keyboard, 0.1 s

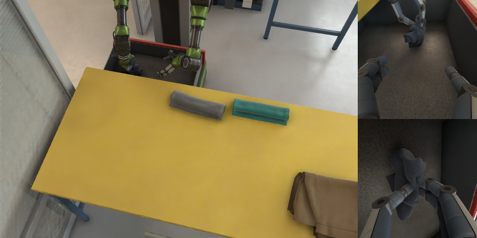R -331 1610 1241, 12 89 44, 24 -46 86, 2, tips 0 -14 146, 12 6 147, -12 5 148. L -146 1595 1207, -81 57 11, 22 14 96, 109, tips 0 64 146, 12 -63 146, -12 -63 146. Base. Camera 2328, -3 88 47, 100 3 0

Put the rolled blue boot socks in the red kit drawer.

R> s1 x2
